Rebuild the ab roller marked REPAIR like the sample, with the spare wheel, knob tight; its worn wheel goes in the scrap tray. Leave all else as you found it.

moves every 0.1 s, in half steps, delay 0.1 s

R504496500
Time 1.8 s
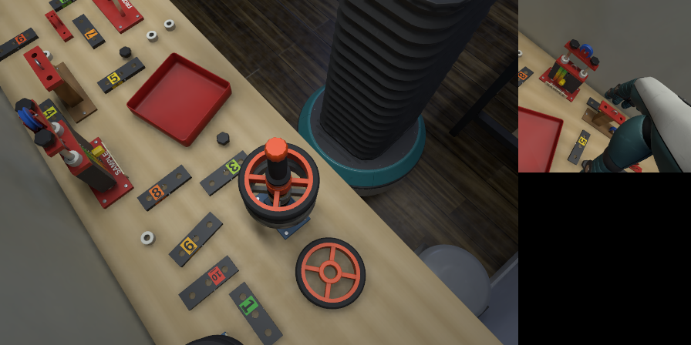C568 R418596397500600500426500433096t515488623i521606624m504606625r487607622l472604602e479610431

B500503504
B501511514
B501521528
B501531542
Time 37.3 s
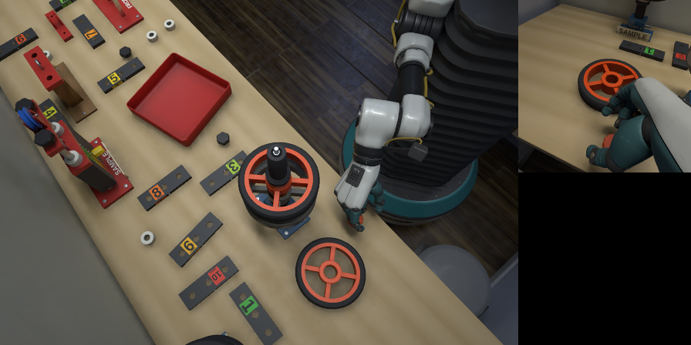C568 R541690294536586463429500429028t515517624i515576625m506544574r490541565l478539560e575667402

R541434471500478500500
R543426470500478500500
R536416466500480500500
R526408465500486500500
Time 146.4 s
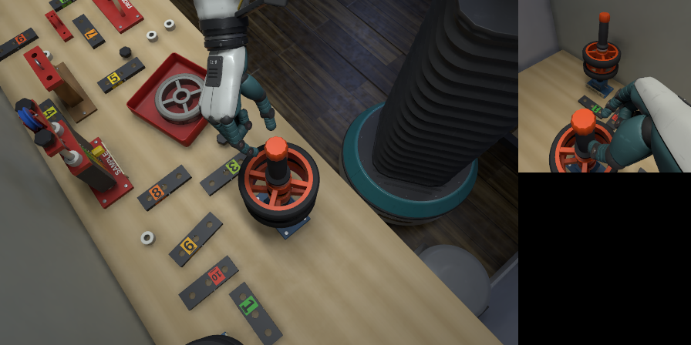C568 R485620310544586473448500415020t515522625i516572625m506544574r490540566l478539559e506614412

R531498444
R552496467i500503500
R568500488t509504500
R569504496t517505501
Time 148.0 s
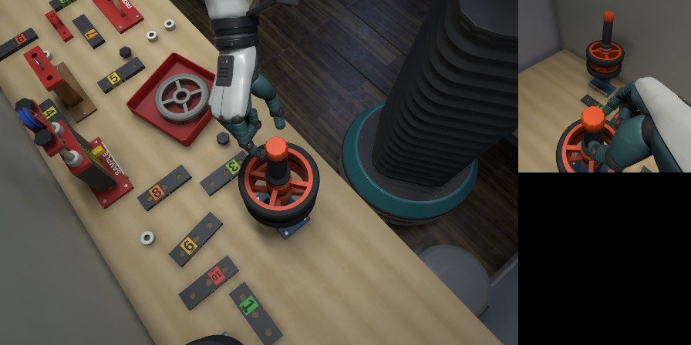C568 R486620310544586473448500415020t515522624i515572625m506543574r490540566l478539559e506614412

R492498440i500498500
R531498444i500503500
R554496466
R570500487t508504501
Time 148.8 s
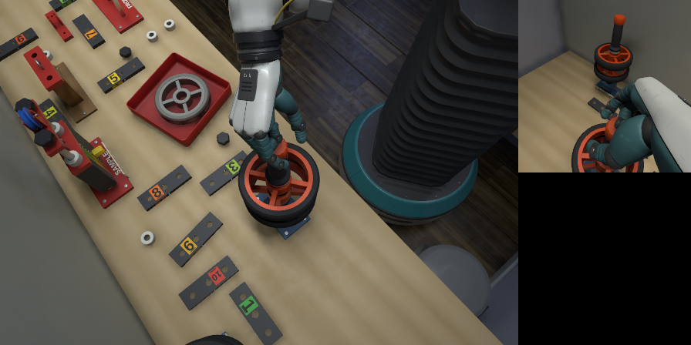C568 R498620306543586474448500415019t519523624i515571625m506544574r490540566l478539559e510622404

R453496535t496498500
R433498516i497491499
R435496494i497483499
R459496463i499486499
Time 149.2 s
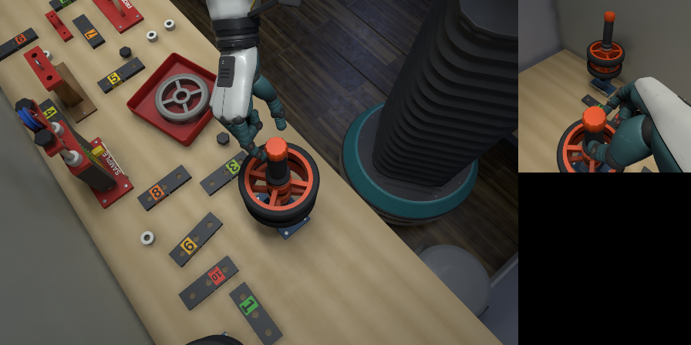C568 R488620310544586473448500414022t515522624i515575625m506544574r490540566l478539559e506612415

R493496442i500497500
R531496444i500501500
R554496466i500503500
R568500488t508504500i500502500
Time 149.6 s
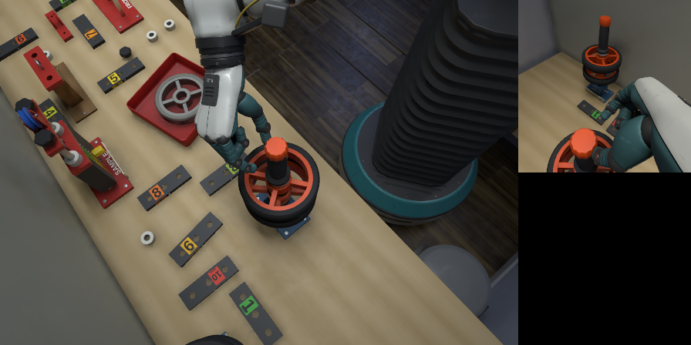C568 R486619302543586473448500415024t504518623i515570625m506543574r490540566l478539559e511621397

R570504507t517506501
R551504531t516512500
R519500551t504504500
R481496549t498500500
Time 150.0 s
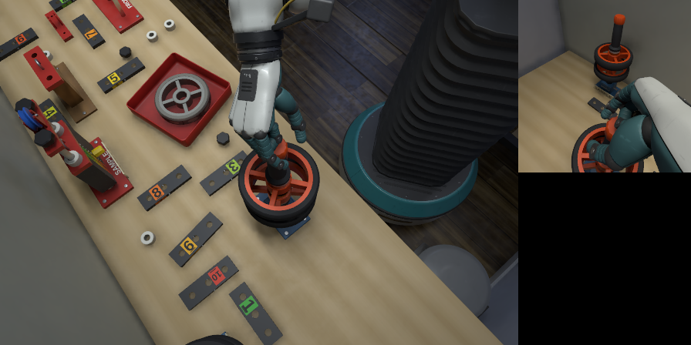C568 R498620306543586473448500415019t518523624i515571625m506544574r490540566l478539559e510622404

R453496535
R432496517i498490499
R436494496i499483499
R459496463i500488499
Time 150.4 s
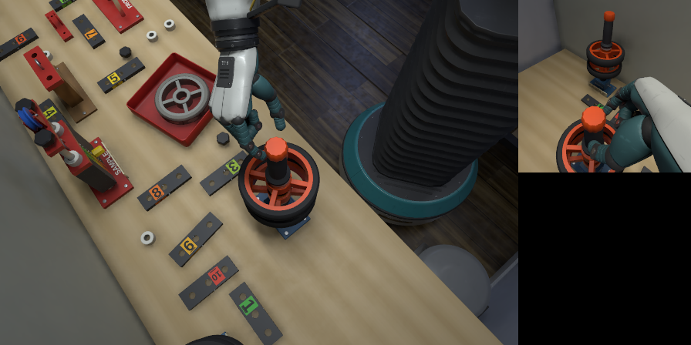C568 R488620310544586473448500414021t516522624i515575626m506544574r490540566l478539559e506612415

R493498442i500498500
R531498444i499502500
R554496466
R568500488t508504501
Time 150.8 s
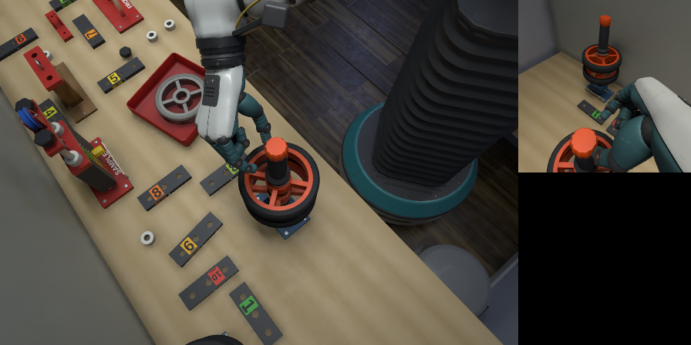C568 R486620302543586473448500415024t504518623i515571625m506544574r490540566l478539559e511621397

R570504507t516506502i500501500
R551502531t516512501
R519498551t504504500
R481496552t499500500
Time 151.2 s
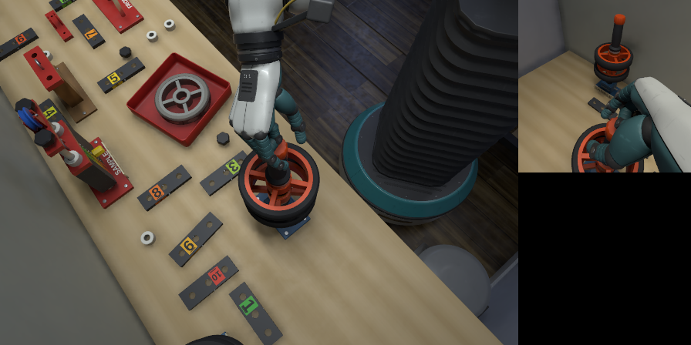C568 R498620307543586473448500415019t519524624i515573626m506544574r490540566l478539559e508618411

R453496535t497498500
R433496516t497499500i498490499
R439496497i499483499
R470496471i499488499
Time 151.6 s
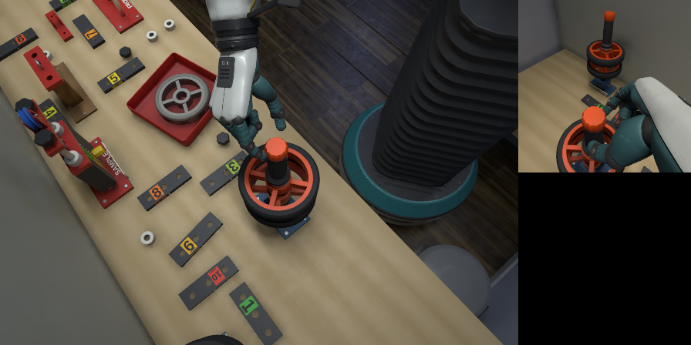C568 R488620310544586473448500414022t515522625i515575626m506544574r490540566l478539559e506612415

R504496452i500498500
R534496454i499501500
R548496471i500503500
R555498488t507504500
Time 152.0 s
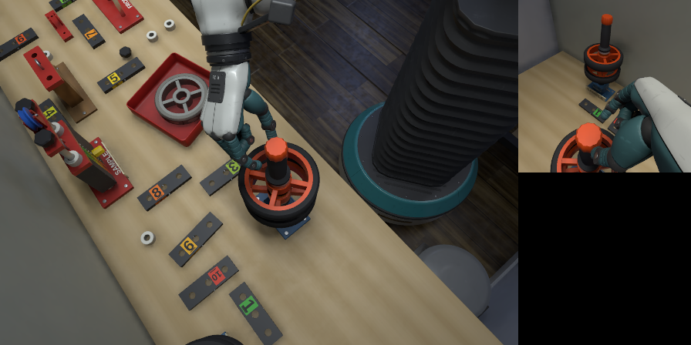C568 R488620304544586473448500415026t508516624i515571625m506543574r490540566l478539559e510621400

R547500502t509509500i500501500
R527500524t506507499
R505498538t501502500
R478496539t499499500
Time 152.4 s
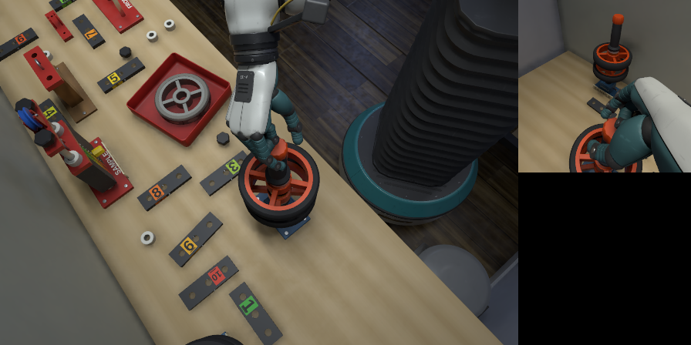C568 R496621306544586473448500415020t517523624i515574626m506544574r490540566l478539559e509619409

R460494527
R450496514i499491499
R460496497i499489499
R478496476t499500500i500495499
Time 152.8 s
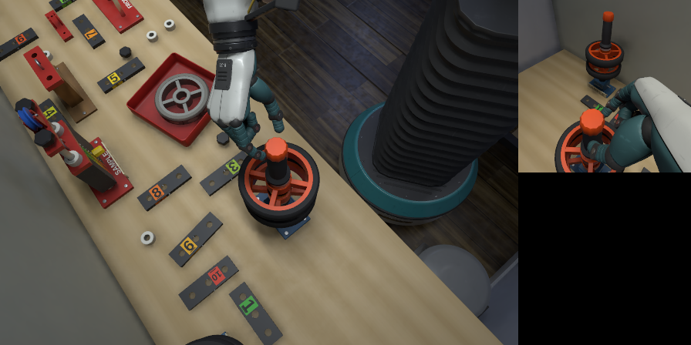C568 R488621309544586473448500415021t516522624i515573626m506543574r490540566l478539559e507615412

R504496461i500499500
R529496461i500501500
R546496475
R555500488t506505500
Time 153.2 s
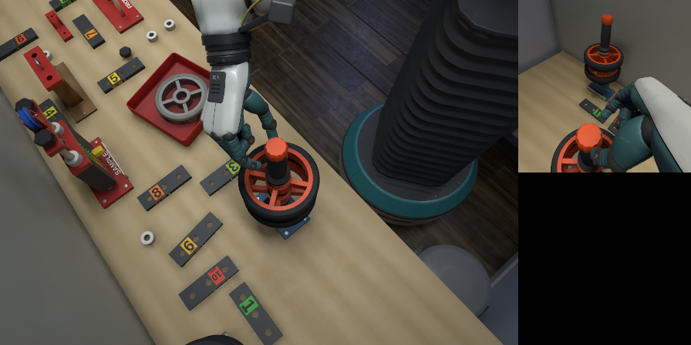C568 R488620304544586473448500415027t509515624i515571625m506543574r490540566l478539559e510621400

R547502495t508509500
Rt505507500
R507498501t501502500
Rt499499500
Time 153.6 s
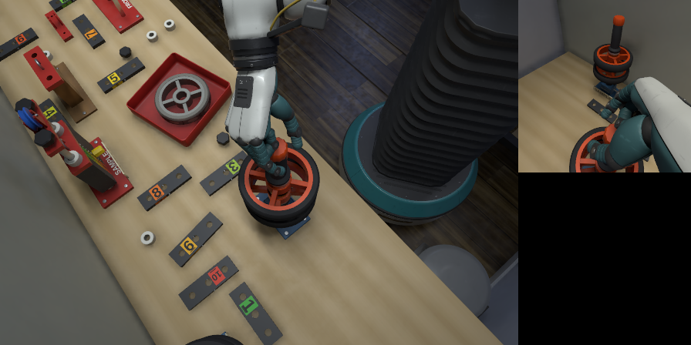C568 R496621302544586473448500415019t517523624i515572625m506543574r490540566l478539559e512624400

R502496504
hold
hold
R505496502
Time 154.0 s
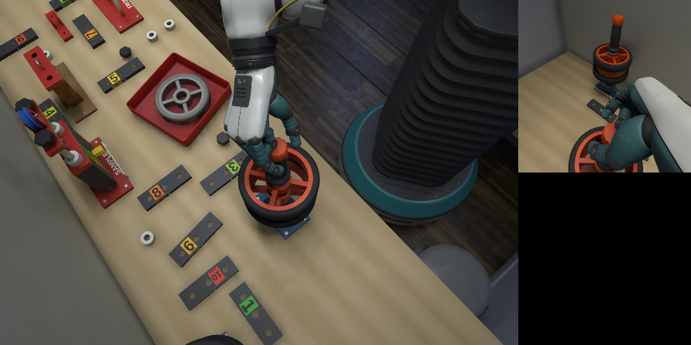C568 R495621302544586473448500415021t515522624i515572625m506543574r490540566l478539559e512623400

hold
hold
R504494520
R504494537
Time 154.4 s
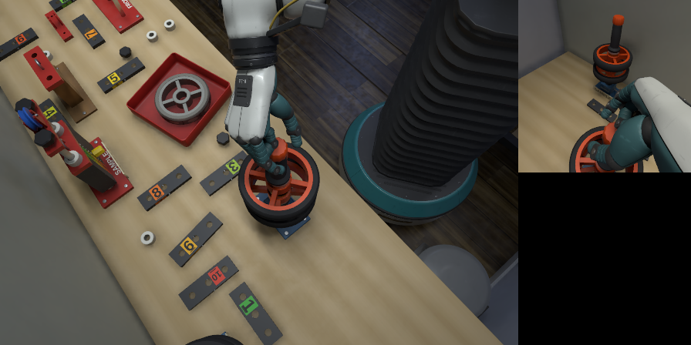C568 R496621303544586473448500415021t515522624i515572625m506543574r490540566l478539559e512623401

R487494539
R467496532
R452496517i499492499
R450496505i499488499
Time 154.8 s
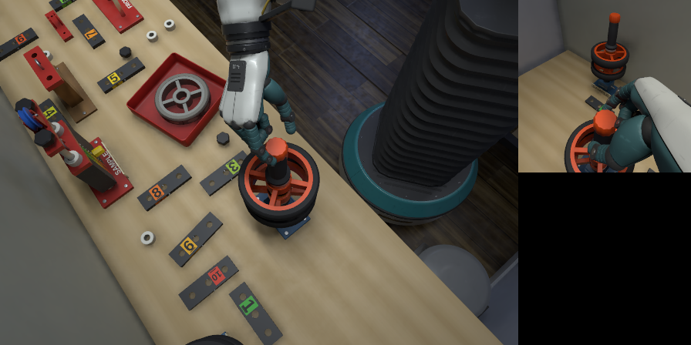C568 R492620309544586473449500414025t515522624i516581626m506544574r490540566l478539559e507615413

R468496483i500489499
R494498464i500497500
R524498460i500501500
R541496471
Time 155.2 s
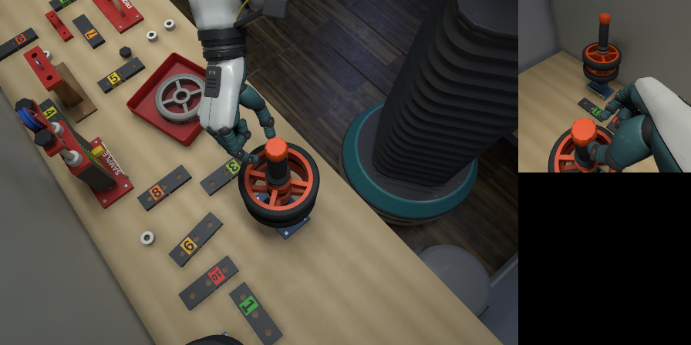C568 R486620305544586473448500415021t514520624i515569625m506543574r490540566l478539559e509619403

R535498497t504503500
R525502516t511505501
R511500517t510507500
hold
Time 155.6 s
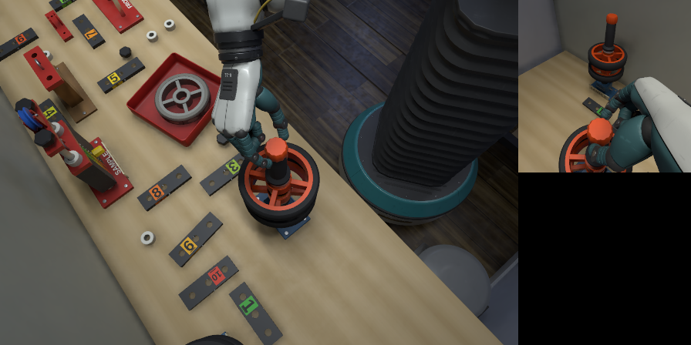C568 R491621306544586473448500415021t515521624i515571625m506544574r490540566l478539559e510621404

Rt500501500
Rt498499500
Rt497499500
Rt497499500
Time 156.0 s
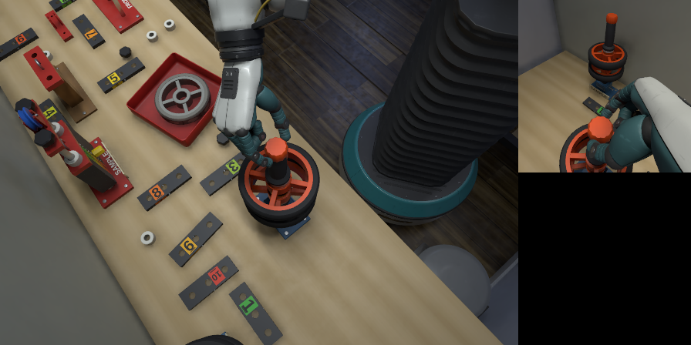C568 R491621306544586473448500415020t517522624i515572625m506544574r490540566l478539559e509620406

hold
Rt499500500
hold
Rt501500500
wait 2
Rt500505500i500496500
hold
Ri500495500
Rt501514497i501486497m500500499r500500499l501500499
Rt503529490i504472490m500500497r500500497l501501498
Rt505540482i507461481l501501497
Rm500500497r500500497
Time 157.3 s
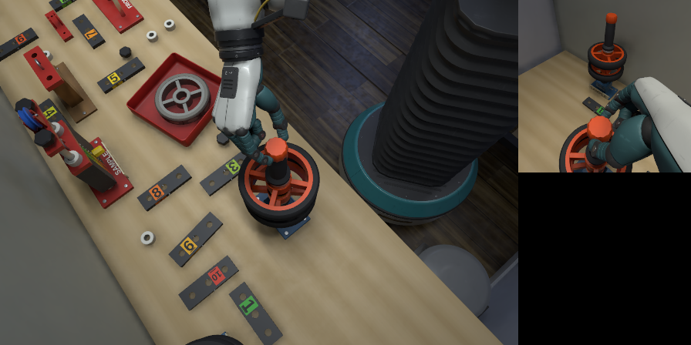C568 R491621306544586473448500415015t516525624i515569625m506544572r490540564l479539558e509620406

R503496501t504541482i507461481m500500497r500500497l500500498
R503496501500506500500m500500497r500500497l500500498
R504496503500516500500m500500497r500500497l500500498
R504496503500524500500
R504496503500528500500m500500497r500501497l500501498
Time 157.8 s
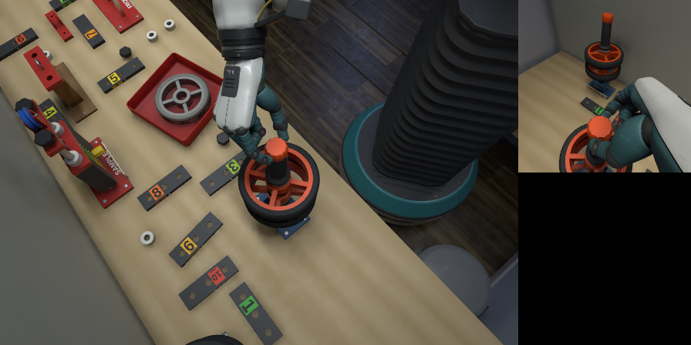C568 R491621306542586470441500419014t515526624i515568625m506544568r490540560l479540554e509620408

R502496504500530500500
R502496504500530500500m500500497l500501498
R502496504501530502500m500501498r499501498l500501498
R504496503499530503500
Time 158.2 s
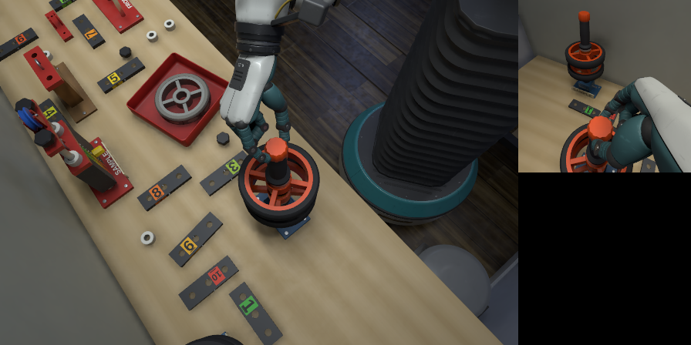C568 R491620306536586463428500431014t512527624i516568625m506544565r490541558l478541552e510622409

R504498503498528501500
R502498504500528500500t510539482m500501499r500501499
R504498503500530500500
R504498503501530502500
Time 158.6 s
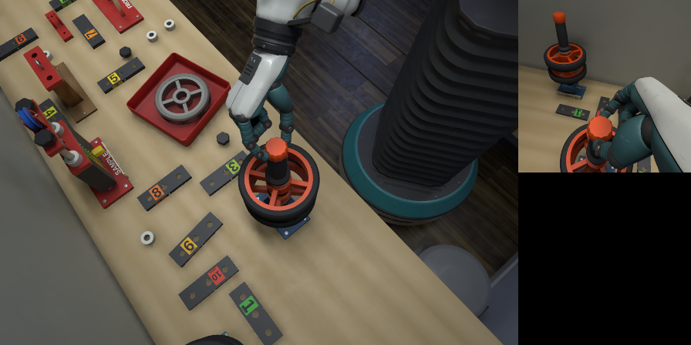C568 R491620306528586456415500447014t510527624i516568625m506545563r490542556l478542551e513627406

R504498503501526502500t512539482
R503498501501518502500
R501498502500514500500
R501498502498512501500t514539482
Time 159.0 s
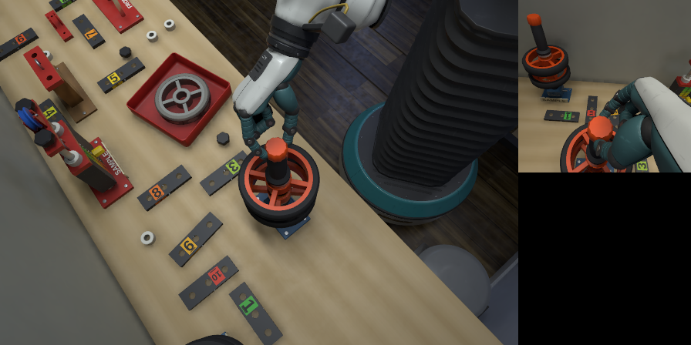C568 R492620306520586453407500462014t509527623i517568625m506545563r490543556l478542551e519634398

R501498502499510503500
R501498502501510502500
R503498501501512502500
R503498501500512500500t515539482
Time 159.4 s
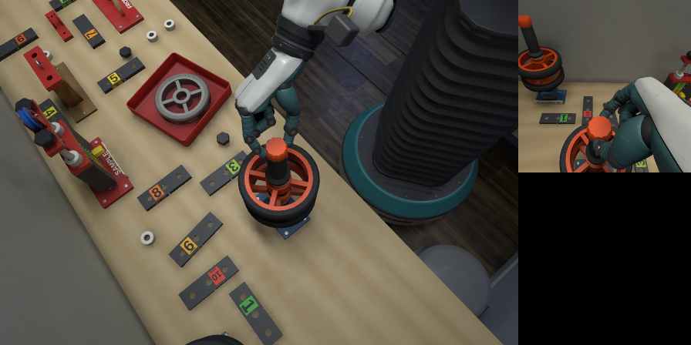C568 R492620306516586451405500469014t510527623i517568625m506545563r490543556l478542551e521636395

R503498501498510501500
R503498501499512503500
R503498501501512502500
R503496501500498500500t516539482
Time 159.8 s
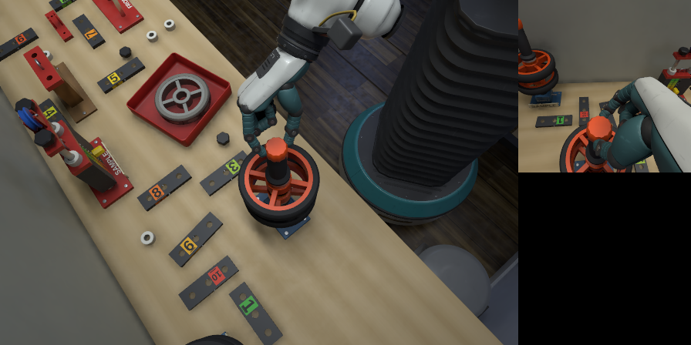C568 R492620307513586450403500475014t510527623i517569625m506545563r490543556l478542551e524638391

hold
Rt518539482
R503496501
hold
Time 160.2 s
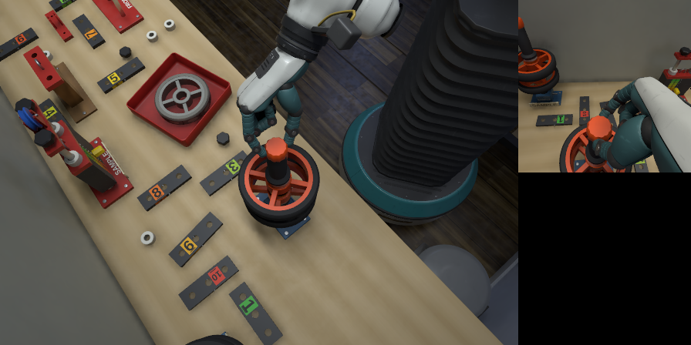C568 R492620307514586451404500473014t511527623i517569625m506545563r490543556l478542551e523637392

Rt513529489i503470488
Rt504509498i500491498
Rt500499500i500501500
Rt501497500i501503500
Rt501494500i500505500m500500501r500500501
Rt503485500i499514500m500499505r500497503l500499501
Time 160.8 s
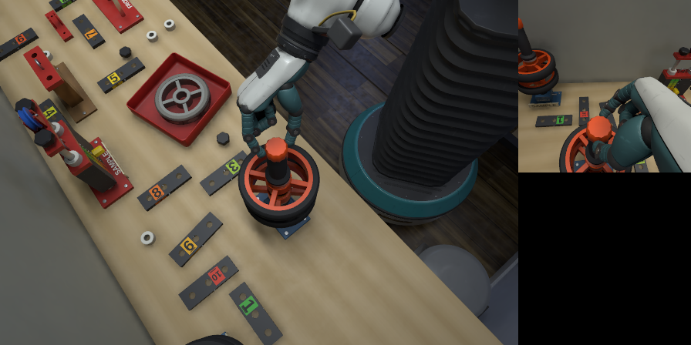C568 R492620307513586450403500474019t510524623i517571626m506545563r490543556l478542551e524637392

Rt504486501i498511500m500500506r500498506l501498505
Rt503492501i498505500m500500506r500499504l500498504
Rt502499501m500500506r500500503
Rt501502500m500499505r500500502l501498503
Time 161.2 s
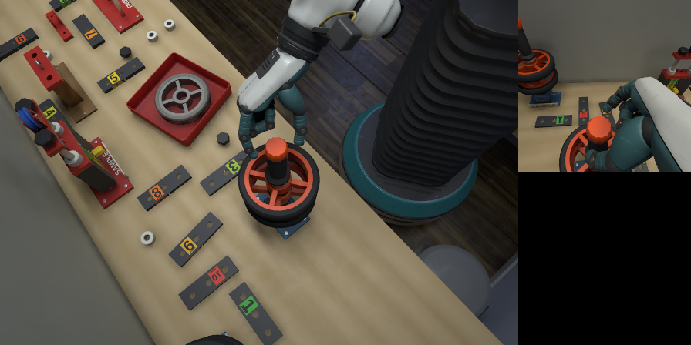C568 R492620307513586450403500475037t514511624i515582626m506545569r490541561l478540555e524638391

R503492501m500499504l501499503
R503474501r500500502
R496458502r500500502
R466454509r500500502l500500501
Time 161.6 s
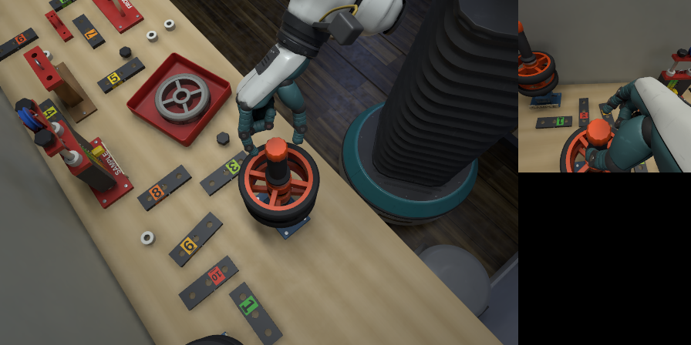C568 R491616307513586450403500475034t515513624i515581626m506544574r490540564l479538558e523636389

R434456518r500500502l500500501
R418456525r500500502
R420458525l500501501
R439466518
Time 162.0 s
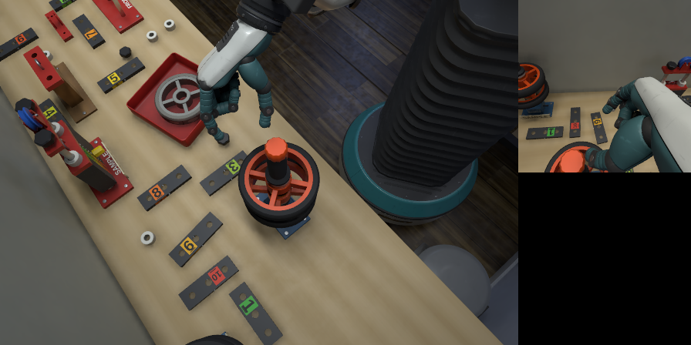C568 R477609310513586451403500475034t515513624i515581626m506544574r490540566l479538559e515626395

R464476509
R488488502
hold
hold
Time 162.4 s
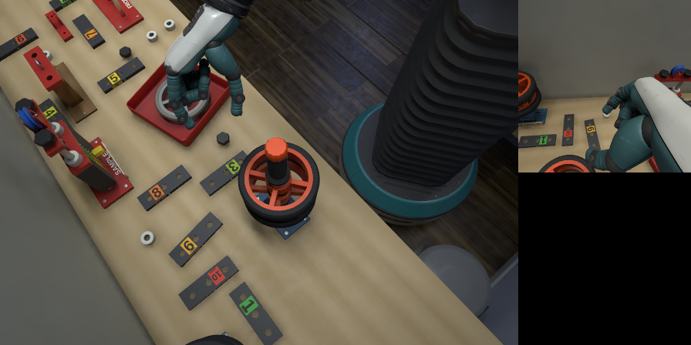C568 R470605312513586450403500474034t515513624i515581626m506544574r490540566l478539559e511620397

hold
hold
hold
hold
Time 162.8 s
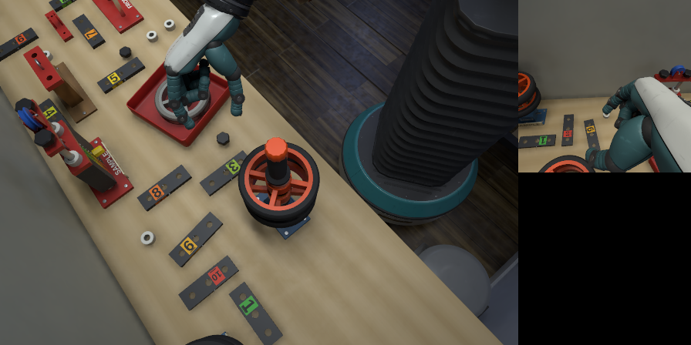C568 R470605312513586450403500475034t515513624i515581626m506544574r490540566l478539559e511620397

hold
hold
hold
hold
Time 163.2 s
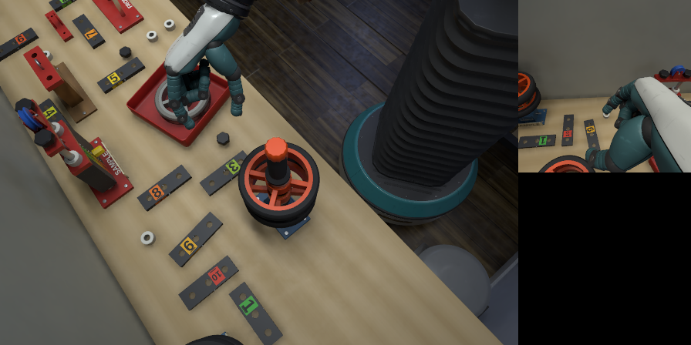C568 R470605312513586450403500475034t515513624i515581626m506544574r490540566l478539559e511620397

done
